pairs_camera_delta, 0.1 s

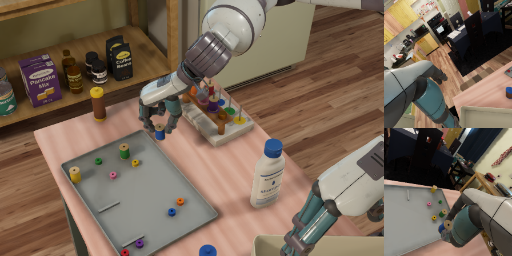R -83 -4 1287, -2 73 68, -99 -10 8, 8, tips 22 37 153, 24 78 155, 9 54 82. L 194 140 669, -1 73 68, 88 -31 35, 119, tips 22 14 152, 30 -130 154, 6 -130 154. Base. Camera 1886, 2 -73 -68

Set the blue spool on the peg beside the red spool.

R: position x=+29 y=-46 z=+6 rotation rx=+0.0 ry=+0.3 rz=-0.3 grip=-8 thumb thumb_x=+1 thumb_y=+9 thumb_z=-2 index index_x=+1 index_y=-9 index_z=-2 middle middle_x=+0 middle_y=+0 middle_z=-1 | L: position x=+0 y=+0 z=+1 | base forward=+0 left=+0 turn_left=+0.0
